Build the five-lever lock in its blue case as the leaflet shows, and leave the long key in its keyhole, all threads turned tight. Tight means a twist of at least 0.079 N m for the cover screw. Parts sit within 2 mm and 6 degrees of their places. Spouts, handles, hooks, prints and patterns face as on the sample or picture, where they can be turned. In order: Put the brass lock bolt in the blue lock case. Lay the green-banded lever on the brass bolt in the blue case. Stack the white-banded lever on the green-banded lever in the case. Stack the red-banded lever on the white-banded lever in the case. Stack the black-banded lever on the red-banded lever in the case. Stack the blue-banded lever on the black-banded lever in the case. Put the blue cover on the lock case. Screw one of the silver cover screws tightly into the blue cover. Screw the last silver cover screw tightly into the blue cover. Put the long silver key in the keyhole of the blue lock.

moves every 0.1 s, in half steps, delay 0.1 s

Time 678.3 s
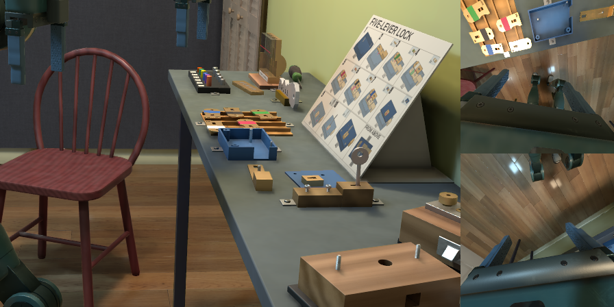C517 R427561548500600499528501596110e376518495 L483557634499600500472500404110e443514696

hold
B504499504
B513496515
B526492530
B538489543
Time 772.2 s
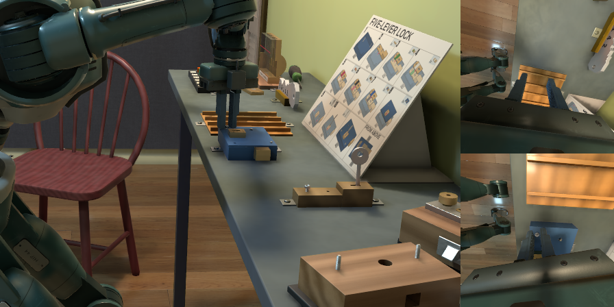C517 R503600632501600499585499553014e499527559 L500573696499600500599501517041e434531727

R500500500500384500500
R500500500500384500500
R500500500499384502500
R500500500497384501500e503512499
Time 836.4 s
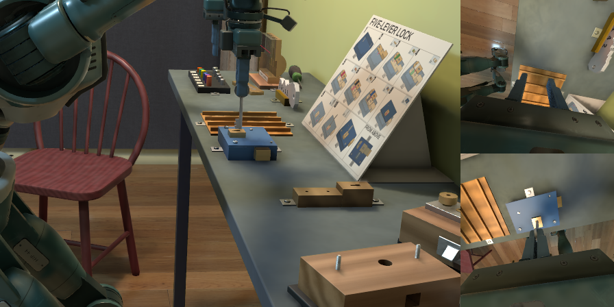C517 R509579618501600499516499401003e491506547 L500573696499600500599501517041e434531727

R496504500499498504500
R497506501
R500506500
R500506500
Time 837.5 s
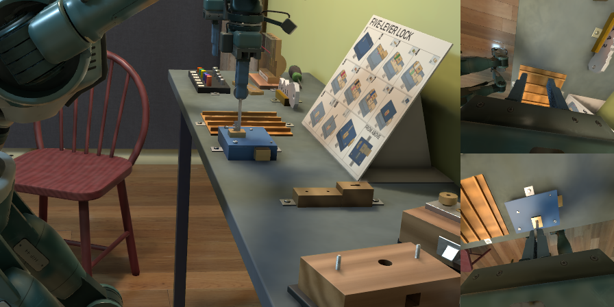C517 R508580618499600499517499401003e492507547 L500573696499600500599501517041e434531727

hold
R499500502
hold
hold
R503504499
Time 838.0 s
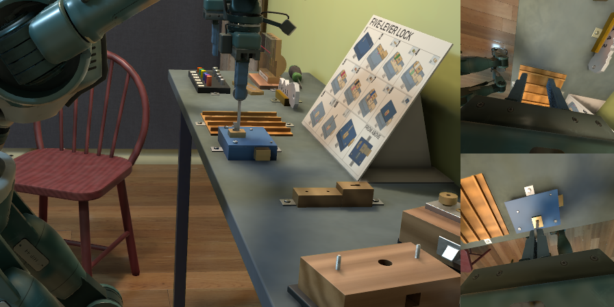C517 R508581618500600498517499401003e492507548 L500573696499600500599501517041e434531727

R503508497
R503514497
R501518498
R500520500
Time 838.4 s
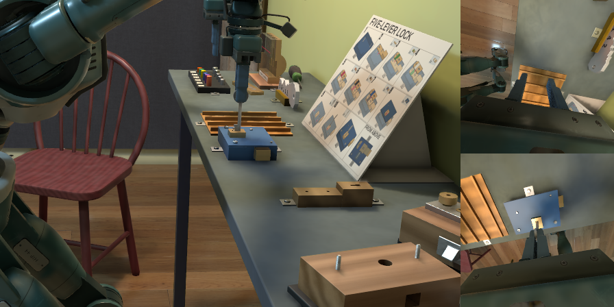C517 R509583618499600499517499401003e492508548 L500573696499600500599501517041e434531727

R500522500
R500522500
R500520500
R498514499
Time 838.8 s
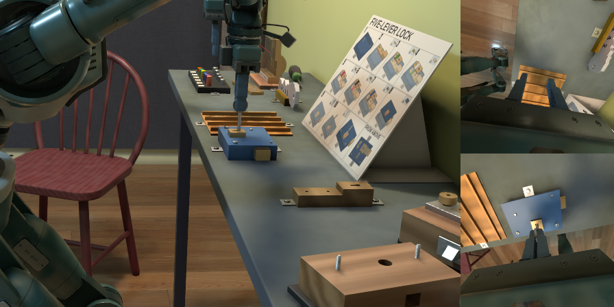C517 R509587618499600499517499401003e493510548 L500573696499600500599501517041e434531727

R496510499
R498506499
R500504500
hold
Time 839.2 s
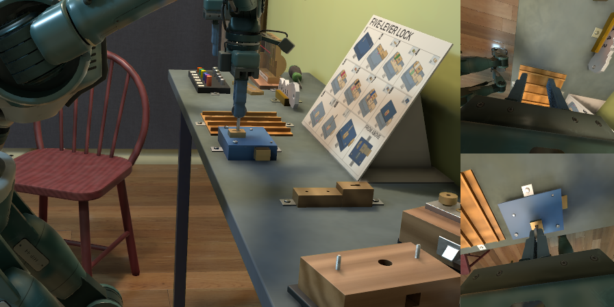C517 R508590618500600499517499401003e494511548 L500573696499600500599501517041e434531727

hold
R500502500500500500510
hold
hold
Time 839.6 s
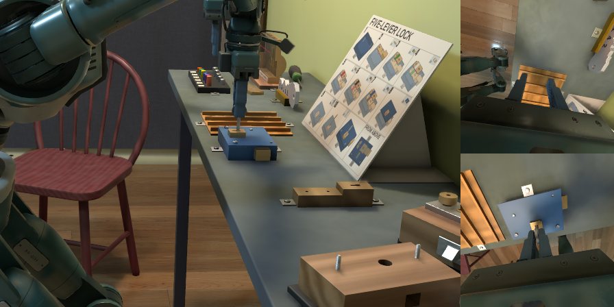C517 R508590618499600499517499401012e494511548 L500573696499600500599501517041e434531727

hold
hold
hold
hold
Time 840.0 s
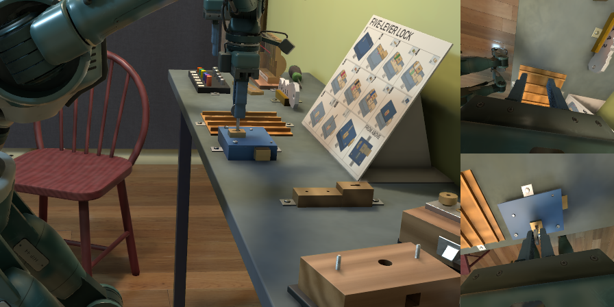C517 R508590618499600499517499401013e494511548 L500573696499600500599501517041e434531727

hold
R500500500500500500487
hold
hold
hold
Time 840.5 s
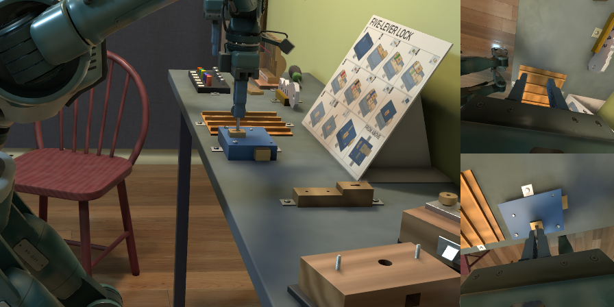C517 R508590618499600499517499401004e494511548 L500573696499600500599501517041e434531727

R502500501501500503500
R504500500500500506500
R506500500499500508500
R504500501499500508500
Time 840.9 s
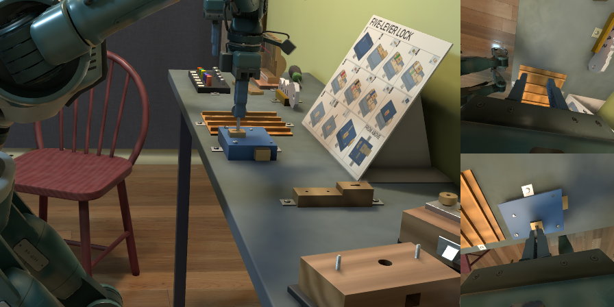C517 R509590618497600499517499401003e494512548 L500573696499600500599501517041e434531727

hold
R502500501
R500500500500498500500
hold
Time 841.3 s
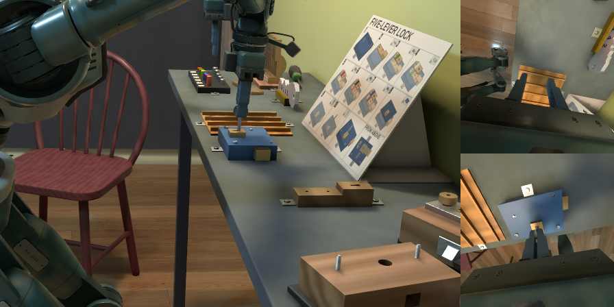C517 R509590618494600498517499401003e495513549 L500573696499600500599501517041e434531727

hold
R500500500500500500510
hold
hold
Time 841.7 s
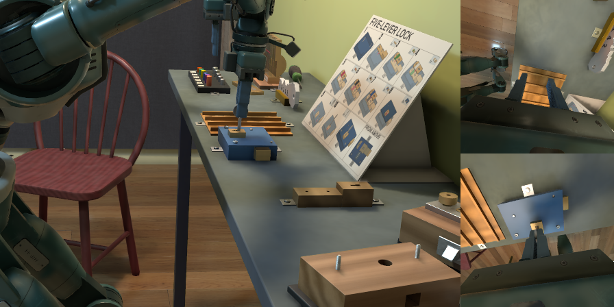C517 R509590618493600498518500402006e495514549 L500573696499600500599501517041e434531727

hold
hold
hold
L501504487492500499500
L501508470482500497500
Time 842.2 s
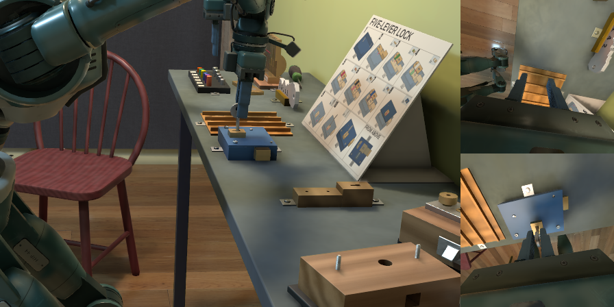C517 R509590618493600498518500402013e495514549 L500573696499600500599501517041e434531727

L498514450467500496500
L496520432455500493500
L496522421450500491500
L500520418448500491500
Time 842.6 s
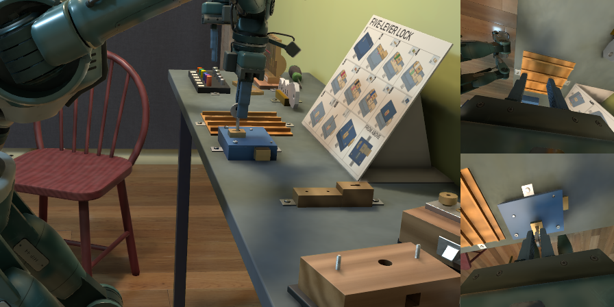C517 R509590618493600498518500402013e495514549 L500576686502598478599502517041e431535729

L500518418447500492500e479524509
Re497496501 L497516419447500492500
L496516423450498491500
L498514428452500492500
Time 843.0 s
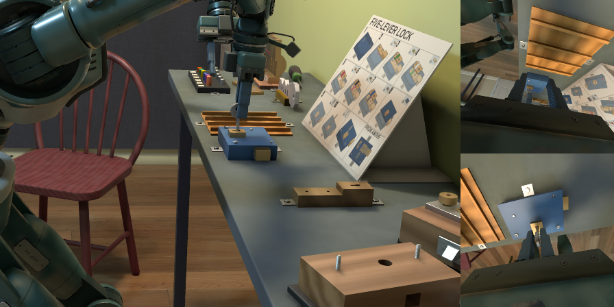C517 R509590618493600498518500402013e495513549 L499580669508582444599502516041e427540731

L500510444462500494500
L499506463476498495500
L498502482488498498500
R500500500
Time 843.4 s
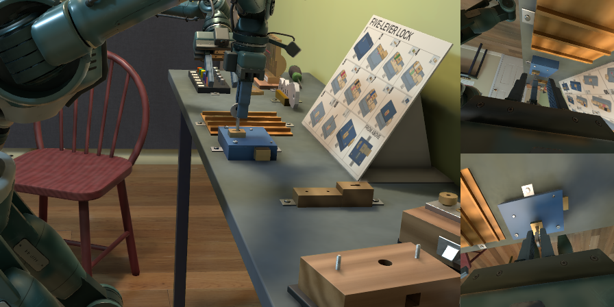C517 R509590618493600498518500402013e495513549 L499583657512563424599502517041e425545732

hold
hold
R500500500500500500487
hold
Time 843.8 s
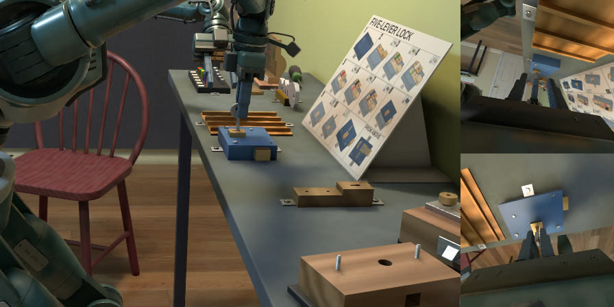C517 R509590618493600498518500402013e495513549 L499583656513562422598502517041e425546732

hold
hold
hold
R502498501500500504500
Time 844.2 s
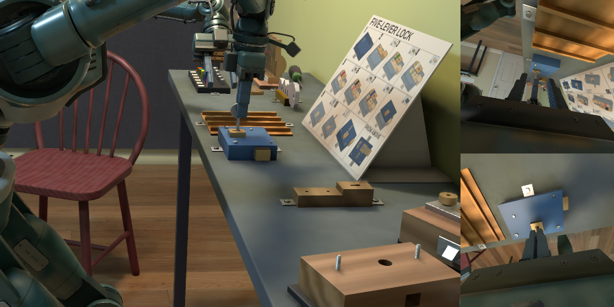C517 R509590618493600498518500402003e495513549 L499583656513562422598502517041e425546732

R502498501500500506500
hold
R502500501499500504500
R502502501
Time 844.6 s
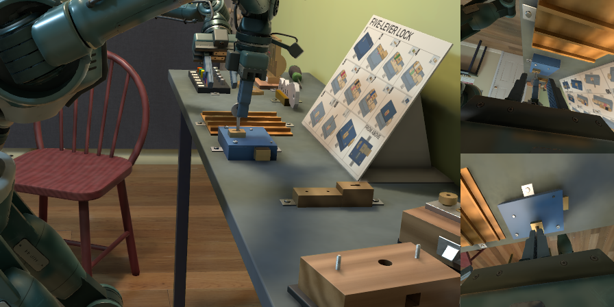C517 R509590618490600498518500402003e495514549 L499583656513562422598502517041e425546732

hold
R500502500
hold
hold
R500500500500500500510
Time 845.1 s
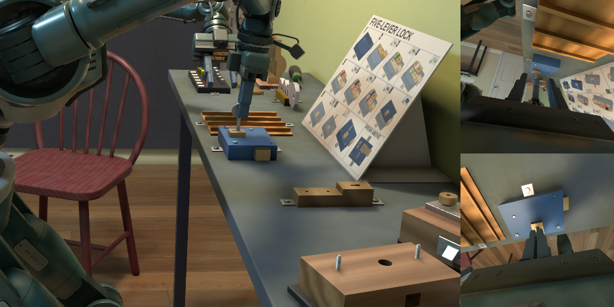C517 R510590618489599498518500402003e495515550 L499583656513562422598502517041e425546732

hold
hold
hold
hold
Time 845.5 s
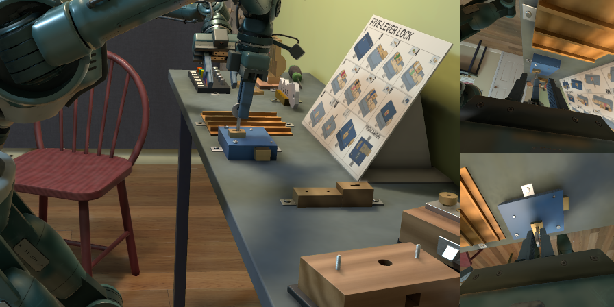C517 R510590618489599498518500402013e495515550 L499583656513562422598502517041e425546732

hold
hold
hold
hold
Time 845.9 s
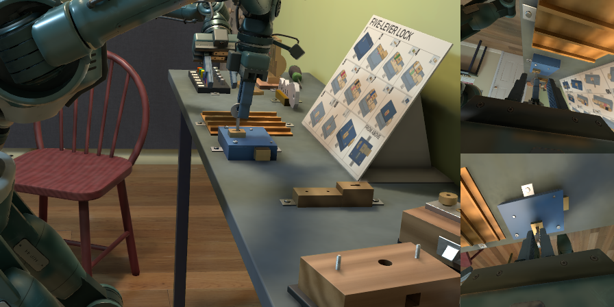C517 R510590618489599498518500402013e495515550 L499583656513562422598502517041e425546732

R500500500500500500487
hold
hold
hold
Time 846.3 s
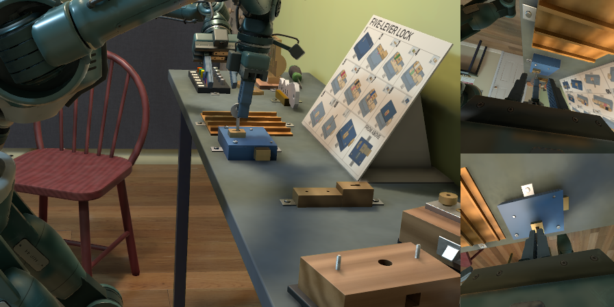C517 R510590618489599498518500402003e495515550 L499583656513562422598502517041e425546732

R502500501501500503500
R504498500503500508500
R505498498505500510500
R505500498503500510500
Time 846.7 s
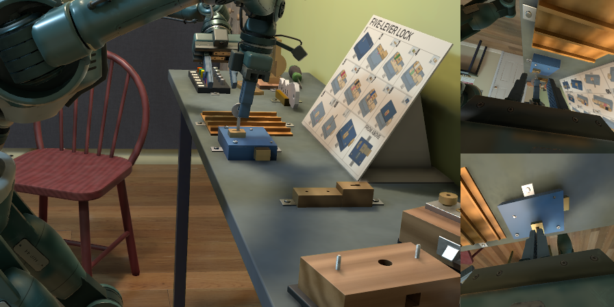C517 R510590618485599499518502402003e496516549 L499583656513562422598502517041e425546732

R504502500502500507500
R502502501
hold
hold
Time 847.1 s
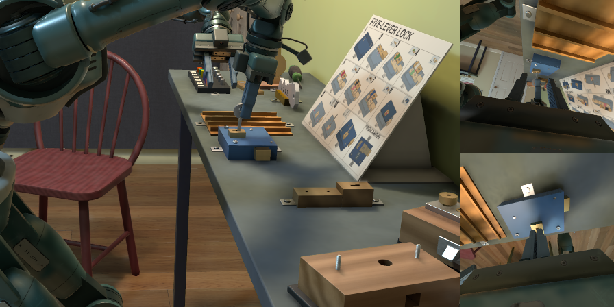C517 R511590618481598500518504402003e497518549 L499583656513562422598502517041e425546732

R502500501500500500510
hold
R500502500
hold
hold
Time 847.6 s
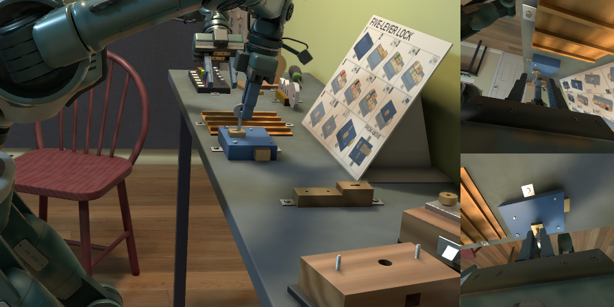C517 R511590618481598500518504402013e497518549 L499583656513562422598502517041e425546732

hold
R500500500500500500487
hold
hold
hold
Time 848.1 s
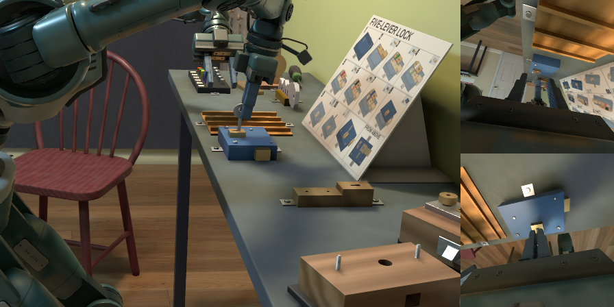C517 R511590618481598500518504402004e497518549 L499583656513562422598502517041e425546732

R500498500498500499500
hold
R500498500498500499500
hold
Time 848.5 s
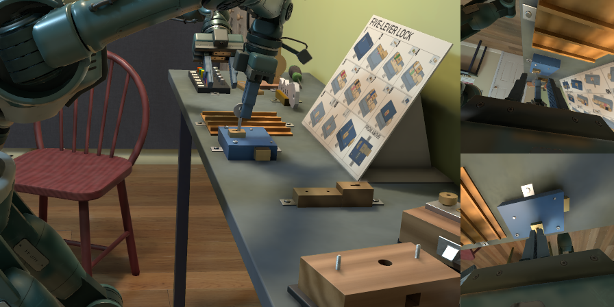C517 R511590618482598499518503402003e497518549 L499583656513562422598502517041e425546732

R500500500
R500502500
hold
hold
hold
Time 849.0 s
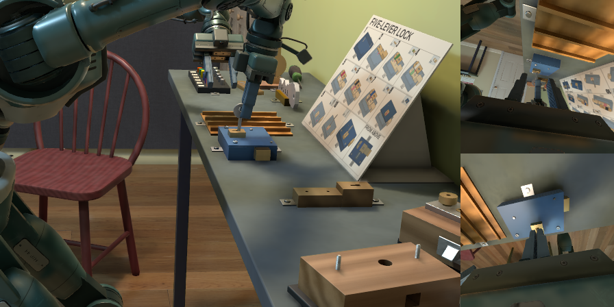C517 R511590618482598499518502402003e497518549 L499583656513562422598502517041e425546732

R500500500498500499510
hold
hold
hold
hold
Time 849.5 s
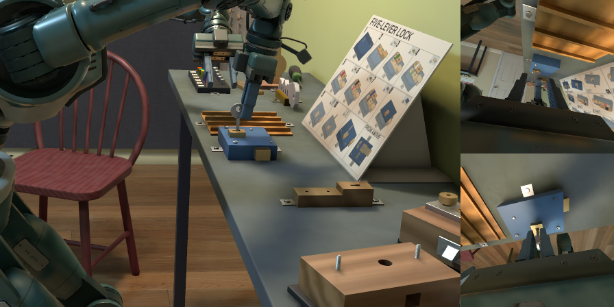C517 R511590618482598498518501402013e497518550 L499583656513562422598502517041e425546732

hold
R492500499502500488500
R486500499504502474500
R484498498503502471500
R488496498501502477500
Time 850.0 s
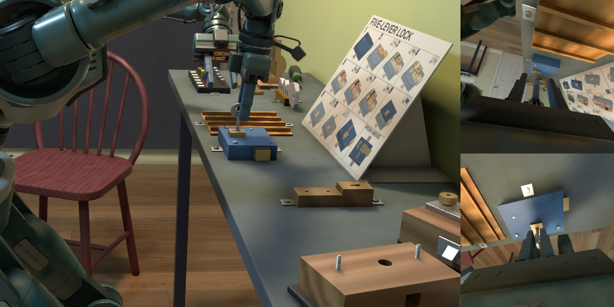C517 R509590618491600500517501402013e495514548 L499583656513562422598502517041e425546732

R494498498501502487500
hold
hold
R502500501500500500487
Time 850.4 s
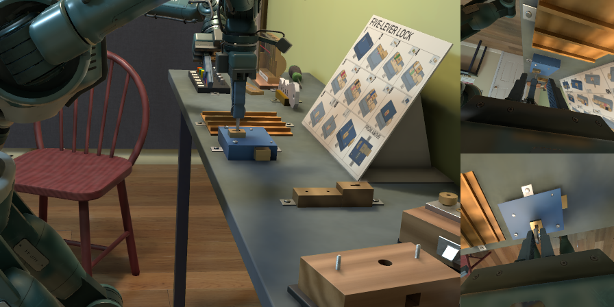C517 R508590617502600500516500401013e493510547 L499583656513562422598502517041e425546732

hold
hold
hold
hold
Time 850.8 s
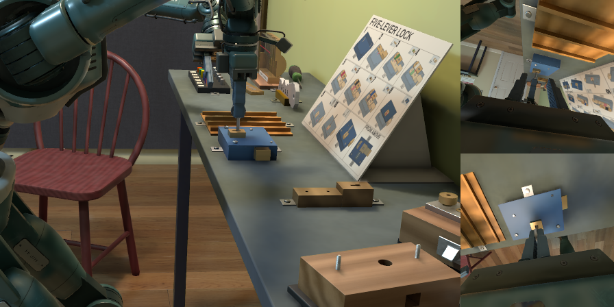C517 R508590617502600500516500401003e493510548 L499583656513562422598502517041e425546732

hold
R500498500499500502500
R502498501498500506500
hold
hold
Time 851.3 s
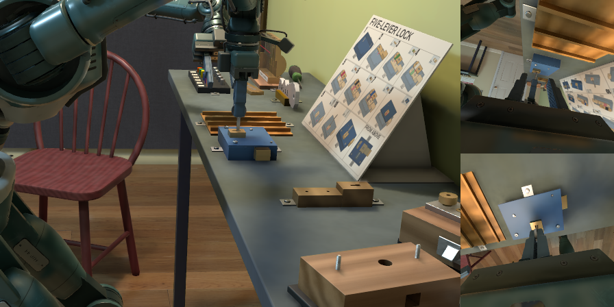C517 R508590618500600500516500401003e493510548 L499583656513562422598502517041e425546732

hold
R500502500
R500502500499500502500
hold
hold
